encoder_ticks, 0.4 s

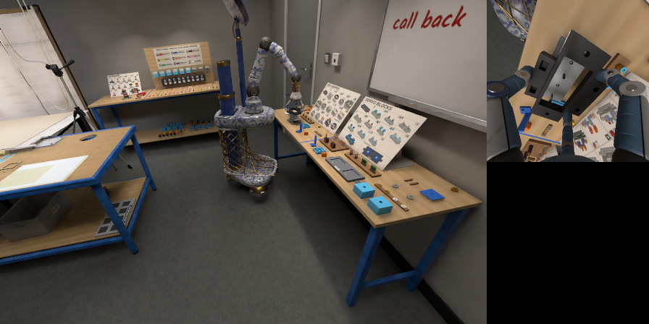R joints -22 14 -19 130 8 36 -27, 399 26 821, 2 1 -100, 92 39 2, 97, tips 0 -64 146, 46 26 147, -46 26 147. Torso joints 430. Base. Camera 429 -1674 1392, -25 81 -53, 97 24 -9
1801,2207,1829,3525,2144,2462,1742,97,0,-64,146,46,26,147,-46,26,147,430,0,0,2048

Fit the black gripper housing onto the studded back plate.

1807,2217,1832,3526,2151,2451,1734,82,0,-45,147,36,12,145,-34,13,145,430,0,0,2048
